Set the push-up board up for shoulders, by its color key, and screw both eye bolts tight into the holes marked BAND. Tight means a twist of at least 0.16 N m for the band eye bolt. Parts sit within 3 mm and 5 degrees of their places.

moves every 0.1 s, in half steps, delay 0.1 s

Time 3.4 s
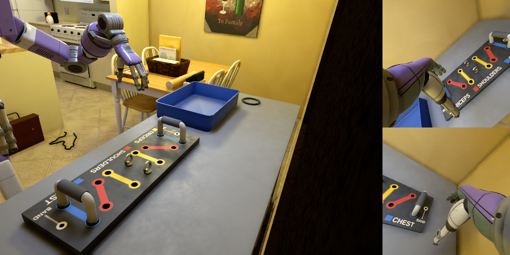C528 R401571362500600500579500438096t515488623i521606624m504606625r487607622e327569354 L448569464500600500421500562096t515512623i521394624m504394625r487393622e379562514

hold
B500501501
B500505502
B500510504
B500515506
B500520509
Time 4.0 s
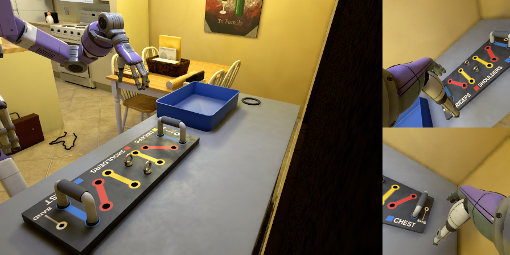C528 R402571364500600500579500439096t515488623i521606624m504606625r487607622e329569356 L449569466500600500421500561096t515512623i521394624m504394625r487393622e380562516

B500525510
B500528512
B500531513
B500534515
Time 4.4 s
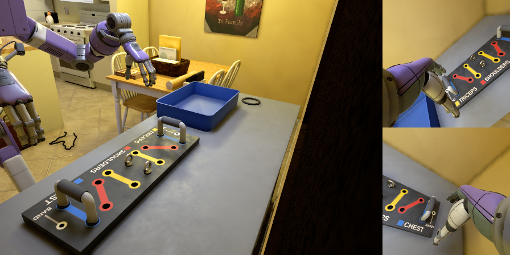C528 R410571375500600500581500441096t515488623i521606624m504606625r487607622e337569364 L454569478500600500419500559096t515512623i521394624m504394625r487393622e383562526

B500536515
B500537516
B500539517
B500539517
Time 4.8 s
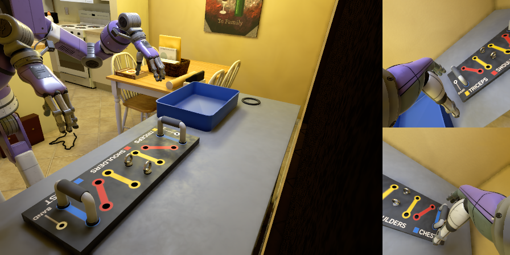C528 R422571391500600500583500444096t515488623i521606624m504606625r487607622e349569378 L461569497500600500417500556096t515512623i521394624m504394625r487393622e388562541

B501538516
B501537516
B500534514
B500532513
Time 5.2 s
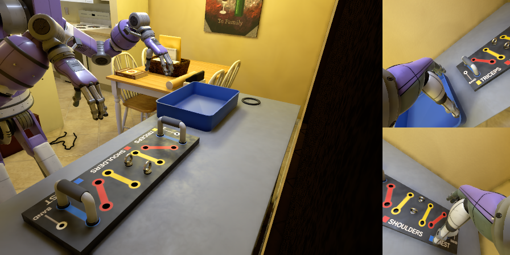C528 R434571410500600500586500449096t515488623i521606624m504606625r487607622e361569392 L467570517500600500414500551096t515512623i521394624m504394625r487393622e393562558

B500529512
B500525511
B500521509
B500516507
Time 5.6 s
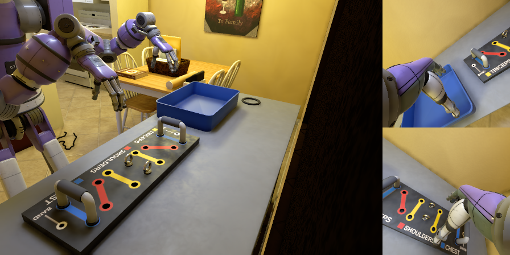C528 R442571424500600500588500452096t515488623i521606624m504606625r487607622e370569404 L472570533500600500412500548096t515512623i521394624m504394625r487393622e396562571

B500511505
hold
hold
hold
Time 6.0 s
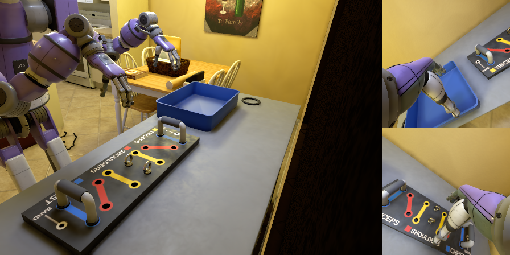C528 R445571431500600500588500453096t515488623i521606624m504606625r487607622e374569410 L473570540500600500412500547096t515512623i521394624m504394625r487393622e397562576

hold
hold
hold
Lm500501500
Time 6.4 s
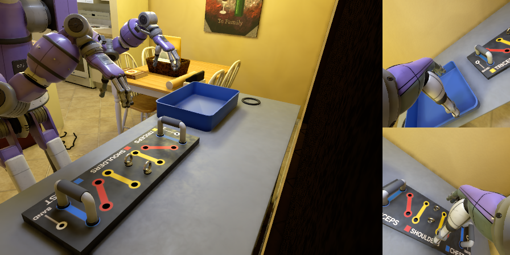C528 R445571430500600500588500453096t515488623i521606624m504606625r487607622e373569409 L473569539500600500412500547096t515512623i521394624m504394625r487393622e397562576

Li498500500m500515500r500508501
Li496500500m500547485r500538496
Li495500500m501555465r502563471
Lm502542453r502554450
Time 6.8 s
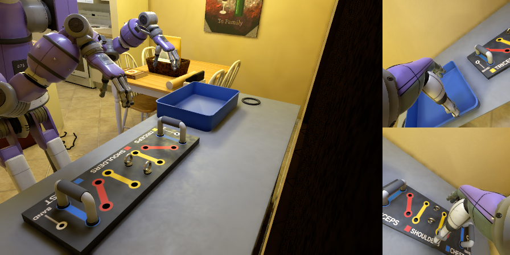C528 R445571430500600500588500453096t515488623i521606624m504606625r487607622e373569409 L473569539500600500412500547093t515512623i519394624m504414624r487406623e397562576

Li498500500m502518464r503528454
Lr501505472
Lr500500491
Lr500499495
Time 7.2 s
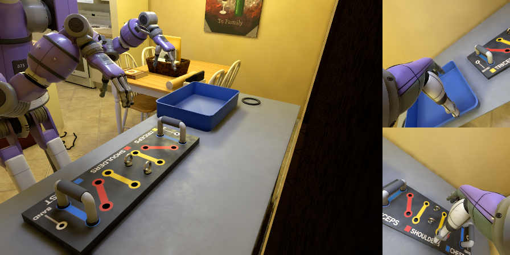C528 R445571430500600500588500453096t515488623i521606624m504606625r487607622e373569409 L473569539500600500412500547071t515512623i516395624m506456576r490460571e397562576

Rm500499500 Lm500500499
Ri498500500m500485500r500492501
Ri496500500m500453485r500462496
Ri495500500m501445465r502437471
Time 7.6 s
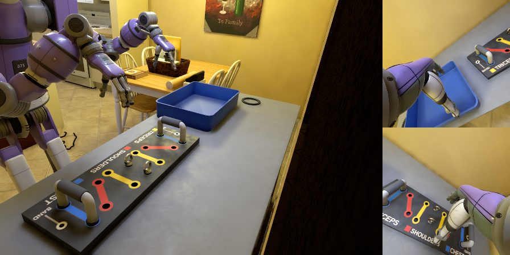C528 R445571430500600500588500453093t515488623i519606624m504586624r487593623e373569409 L473569539500600500412500547072t515512623i516395624m506456574r490459566e397562576

Rm502458453r502446450
Ri498500500m502482464r503472454
Rr501495472
Rr500500490
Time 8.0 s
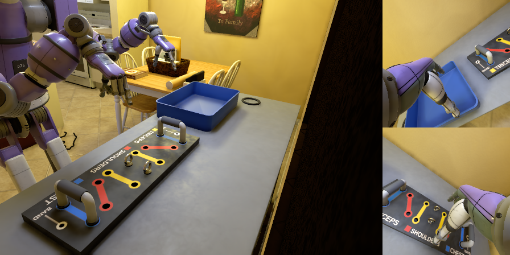C528 R445571430500600500588500453071t515488623i516604624m506544577r490539573e373569409 L473569539500600500412500547072t515512623i516395624m506456574r490459566e397562576

Rr500501495
R498502492498494500500t500505501i500495501m500500499 L500504492502506498500t500495501i500505501
R495508480496486502500t500511501i500489501e488492461 L503508476504514496500t500489501i500511501
R492514459492476504500t500512501i500489501e476484430 L507514454508526494500t500488501i500511501
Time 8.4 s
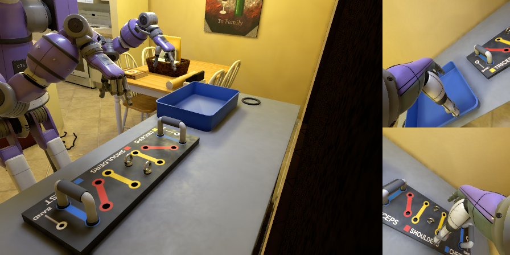C528 R445571429500600499589500455067t515491624i516602625m506544575r490540566e373569409 L473570538501600501413500549067t515509624i516398625m506456574r490459566e397562576

R489520441488464505500t500513500i500488500e463478412 L512522433510536493500t500487500i500512500
R488526431486454505500t500512500i500488500e451484417 L513528421513544491500t500488500i500512500
R486528429486452505500t500506501i500493501e448490429 L513528421513546489500t500494501i500508501
R484526429484452505500t501521499i501479499m500500497r500500498 L513528421513548489500t501479499i501521499m500500498r500500498
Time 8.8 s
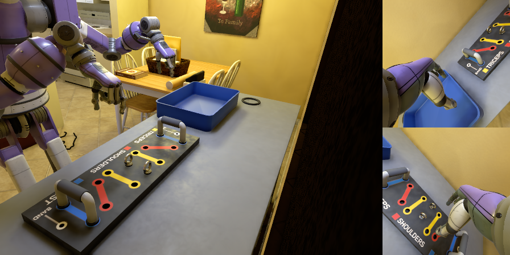C528 R442576417498599489598500481043t515507624i516586625m506544574r490540566e366565393 L476575524507599508429499571043t515493624i516414625m506456574r490459566e401561575

R484526431484454505500t500503500i500497500m500499500r500499500 L513528421513546489500t500497500i500503500m499500500r500501500
R486526429484454505500t501516498i501485498m500500499r500500499e450494457 L513528419513548489500t501484498i501515498m500500498r500500499
R486528429486454507500t499493500i499509500m500500502r500500501e454496465 L513528419513548489500t499507500i499491500m500500501r500500501
R486528427486454507500 L513528419513548491500
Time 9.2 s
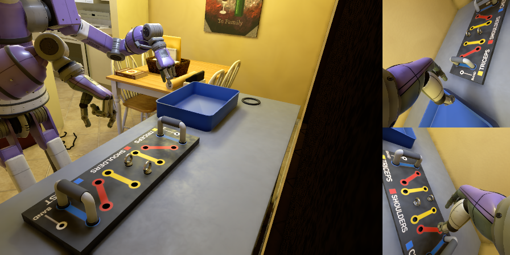C528 R439581402500597477599504515024t516519624i516573625m506543573r490540565e356564382 L479581508519597514457496590024t516481624i516427625m506456573r490460565e409559569

R486526431484454505500 L512528423513546491500
R484526429484454505500 L512528423513546489500t500504500
R484528429484452505500 L513528421513546489500
R484530427484454505500 L513530421513546489500
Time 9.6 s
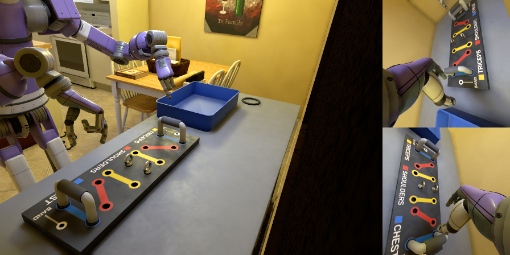C528 R436586386505594466588512545037t515511624i515583625m506543574r490540566e347561375 L482587492530594515489488599037t515489624i515417625m506456574r490460566e417561558

R484530429484454505500 L512530423513546489500
R482532429484452507500 L512532423515546489500
R482532429484452507500 L512532423515546489500
R487528439486460505500 L510528434511540491500
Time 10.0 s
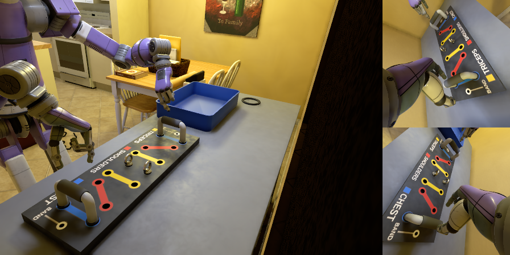C528 R433593371514590459568522570037t515511624i515583625m506544574r490540566e341558370 L485593475542590512520478595037t515489624i515417625m506456574r490460566e424563544

R492518461492476502500 L506518458506524494500
R495508482496488502500 L503508482502512498500
hold
L500500500
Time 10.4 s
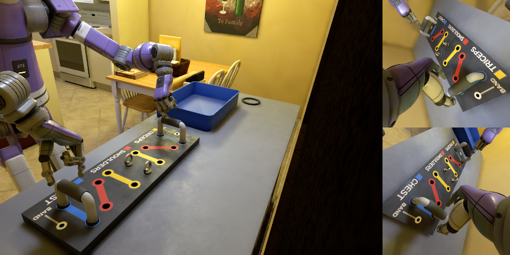C528 R432596364519588457555527579037t515511624i515583625m506543574r490540566e340556369 L486596467547588509535473590037t515489624i515417625m506456574r490460566e427562535

hold
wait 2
R504514504t500507500i500495500 L502514504t500494500i500505500
R508530506500498500500 L504530508
R508540506i500495500 L506540508i500505500
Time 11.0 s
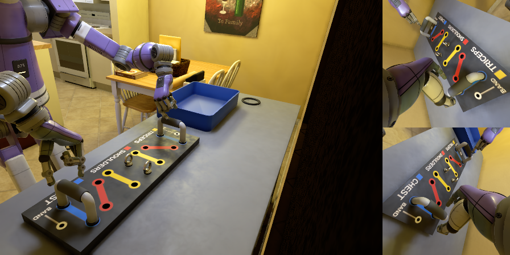C528 R432597364519588457555527579036t515512625i515582625m506543574r490540566e340556369 L487597468547588508535473590036t515489624i515418625m506456574r490460566e427563535

R504536502t500504500i500495500 L504538506t500496500i500505500
R502536502t500503500i500495500 L502534502t500497500i500505500
R500534500t500503500i500495500 L500532500t500497500i500505500
R500528500t500504500i500495500 L500528500t500496500i500505500
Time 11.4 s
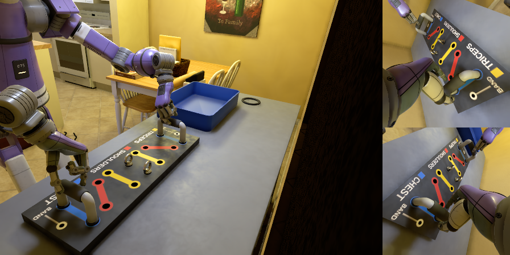C528 R433605365519588457554527579026t515519625i515575625m506543574r490540566e341559371 L487605469546588508535473590027t515482624i515425625m506456574r490460566e425565536

R500518500t500504500i500495500 L500520500t500496500i500505500
R500510500t500505500i500495500 L500510500t500496500i500505500
Rt500505500i500495500 Lt500495500i500505500
Rt500505500i500495500 Lt500495500i500505500
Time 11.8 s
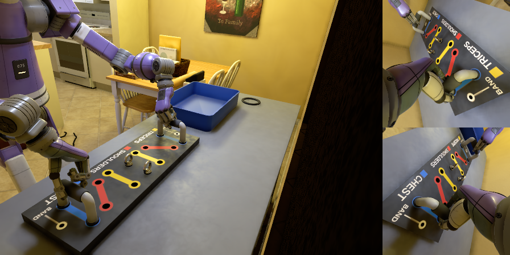C528 R433609365519588457554527579018t515523625i515570625m506543574r490540566e341560372 L487609469547588508535473590020t515478625i515430625m506456574r490460566e424566535

Rt500502500i500495500 Lt500498500i500505500
Rt500504499i500496499m500500499 Li500501500
Rt501511497i501490497m500500497r500500498 Lt500492498i500506498m500500499r500500499
Rt501517495i502484495r500500497 Lt501485496i501512496m500500497r500500497
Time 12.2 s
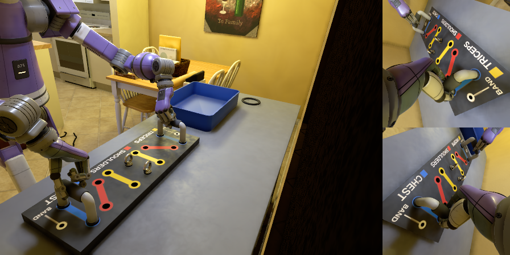C528 R433609365519588457554527579015t515525625i515567626m506543574r490540566e341560372 L487609469547588508535473590016t515477625i515434626m506456574r490460566e424566535

Rt501517495i502484495m500500497 Lt501481495i502516495
Rt501517495i502483495m500500497r500500497 Lm500500497r500500497
Rm500500497r500500497 Li503517495m500500497r500500497
Rt502516496m500500497 Lm500500497
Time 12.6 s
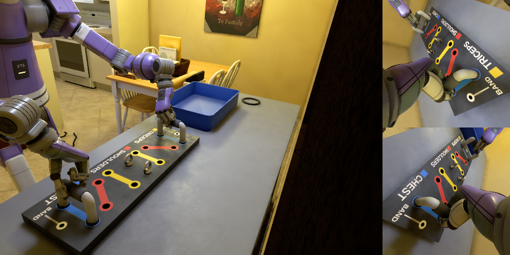C528 R433609365519588457554527579012t515528624i515566625m506544571r490540563e341561372 L487609469546588508535473590012t515473624i515434625m506456571r490460563e424566535

R500498500m500500497r500501497 L498496498m500500497r500500497
hold
Rm500500497r500501497 L500498500t502484496m500500497r500499497
hold
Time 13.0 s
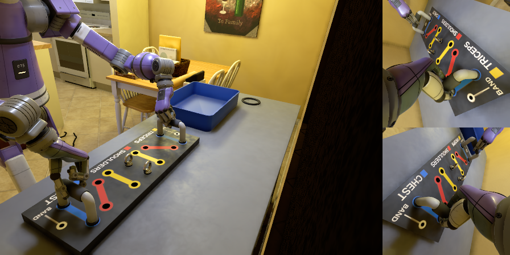C528 R433609365519588457554527579012t515528624i515566625m507544567r490541559e341560372 L487609469547588508535473590012t515473624i516435625m506456567r490460559e424566535

Rm500500497r500501498 Lm500500497r500499498
R498492500 L500492500
R498482500 L498482500
R500468502500502500500i503483495m500501499r500501499 L498470498500498498500m500499498r500499499
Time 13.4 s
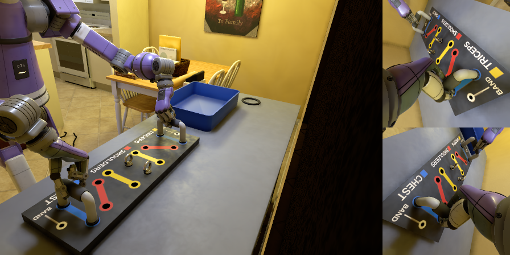C528 R433609365519588457554527580012t515528624i515566625m507544564r490542557e341560372 L487609469546588508535473590012t515473624i516435625m506456564r490458557e424566535

R502458506500504500500 L498458496500496500500
R509460515500512498500 L493462486500488500500
R516478527500524500500 L486478471500476500500
R522496539500532500500 L480496459500468500500
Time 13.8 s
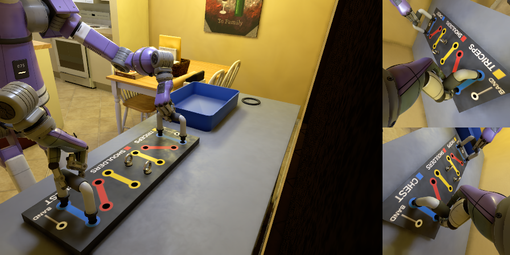C528 R434601366518588456558527577012t515528624i515566625m507545563r490543556e341558371 L487601467547588510531473591013t515473624i516435625m506455562r490457556e426564535

R526500544500536500500 L481500455500464500500
R524504541500536500500 L478502457500464500500
R524504541500536500500 L478504457500464500500
R524502541500536500500 L480502457500464500500
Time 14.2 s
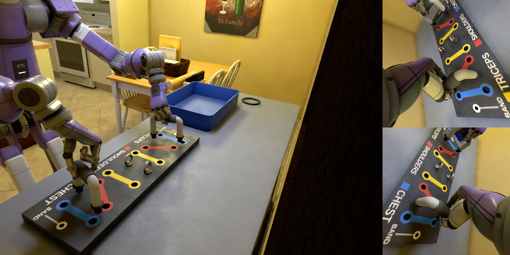C528 R438601374506588453575527561012t515528624i515566625m507545563r490543556e347561375 L483601459542588522507473596013t516473624i516435625m506455562r490457556e425567529

R524502541500536500500 L481502455500464500500
R520502535500530500500 L482502463498470500500
R513502523500520500500 L487502477500482498500
R505500510 L493500490500492498500
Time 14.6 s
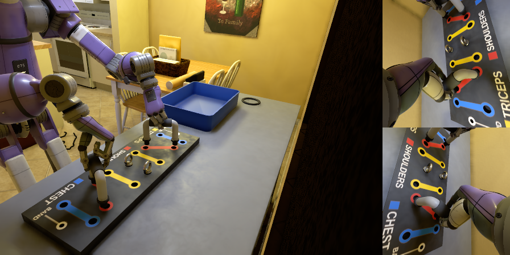C528 R442602382494588453587527541012t516528624i515566625m507545563r490543556e354563380 L478602451535588531484473595013t516473624i516435625m506455562r490457556e423570520

R502500504498502500500 L498498496500496500500
Rt500515496
R500498502500500500500
R500498500
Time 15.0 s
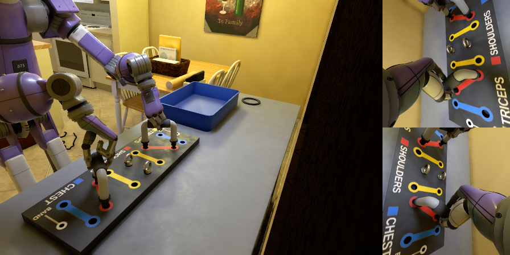C528 R443602384492588453589528537012t515528624i515566625m507545563r490543556e355564382 L478602450534588533480473594013t516473624i516435625m506455562r490457556e423570518

hold
hold
hold
hold
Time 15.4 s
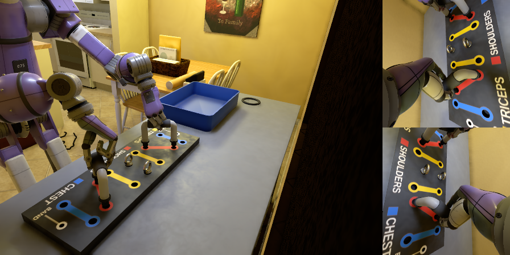C528 R443602384492588453589528537012t515528624i515566625m507545563r490543556e355564382 L478602450534588533480473594013t516473624i516435625m506455562r490457556e423570518

hold
R498500500 L498500500
hold
hold
R500500500 L500500500
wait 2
R498504500502500498500 L502502502498502502500
R496508500506498496500 L502504506494502504500
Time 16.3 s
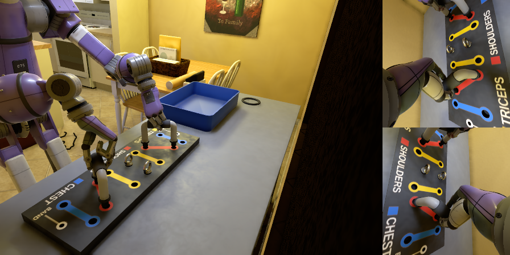C528 R443602384492588453589527537012t515528624i515566625m507545563r490543556e355564382 L478603450534588533480473594013t516473624i516435625m506455562r490457556e423570518

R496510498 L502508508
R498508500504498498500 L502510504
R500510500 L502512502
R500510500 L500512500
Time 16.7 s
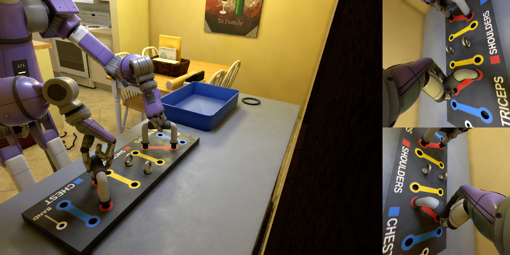C528 R442605383495590456589525539012t515528624i515566625m507545563r490543556e353565381 L478604451533589530481475595013t516473624i516435625m506455562r490457556e422571520

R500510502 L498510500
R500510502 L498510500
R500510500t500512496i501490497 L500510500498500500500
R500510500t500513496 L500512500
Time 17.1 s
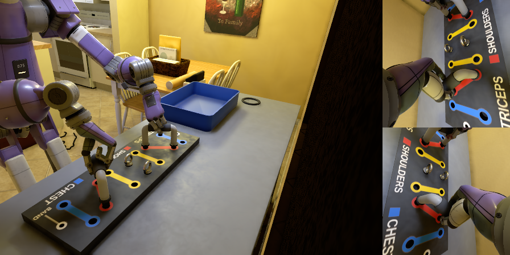C528 R443607384495590456589525539003t516533623i517557623m507545562r490543556e353566382 L478607451533589530481475595013t516473624i516435625m506455562r490457556e422572520

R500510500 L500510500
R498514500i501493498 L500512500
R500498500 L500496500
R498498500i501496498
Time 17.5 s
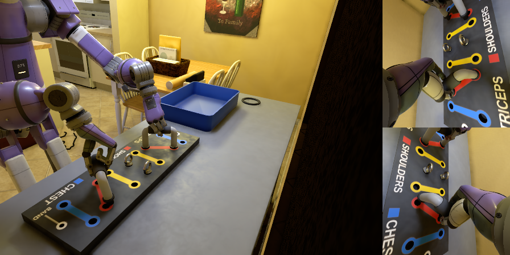C528 R443608384495590456589524539003t516532624i517554623m507546560r490543556e353566382 L478609451533590529481476595013t516473624i516435625m506455562r490457556e421572520

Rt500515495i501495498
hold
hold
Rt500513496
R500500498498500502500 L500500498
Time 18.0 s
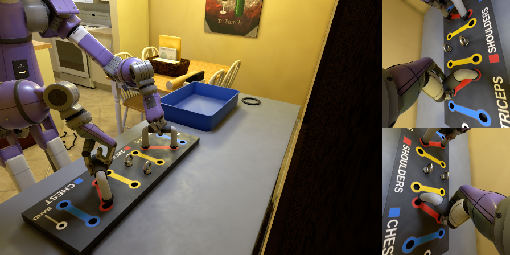C528 R443607384495590456589524539003t516533623i517556623m507546561r490543556e353566382 L478608451533590529481476595013t516473624i516435625m506455562r490457556e421572520

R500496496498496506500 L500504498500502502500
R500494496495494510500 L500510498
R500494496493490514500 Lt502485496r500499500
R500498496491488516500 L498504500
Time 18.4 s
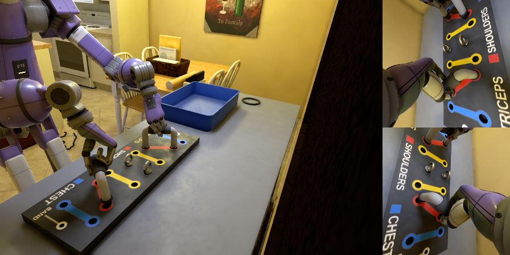C528 R442607383492588454586530541003t516533623i517556623m507546561r490543556e354565382 L478610450533590529482476595012t516473624i516435625m506455562r490457556e421572520

R500504496493492514500
R500510498
R500510500
R500510500
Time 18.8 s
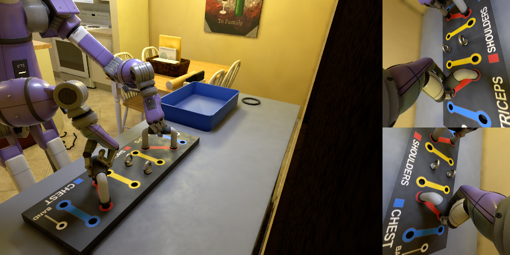C528 R442608382487586450581538544003t516533623i517556623m507546561r490543556e358563383 L478610450533590529482476595012t516473624i516436625m506455562r490457556e421573520

R500510500
R500512500
R500512500
R498512500
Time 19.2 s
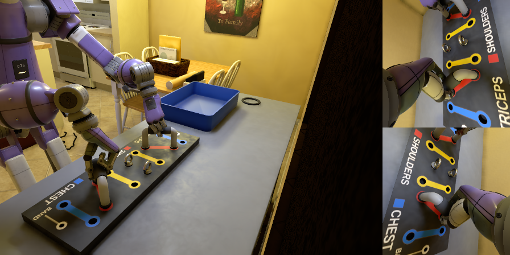C528 R442611382487586450581538544003t516533623i517556623m507546561r490543556e358564383 L478610450533590529482476595012t516473624i516436625m506455562r490457556e421573520

R498510500
R500506500
R500502500
hold
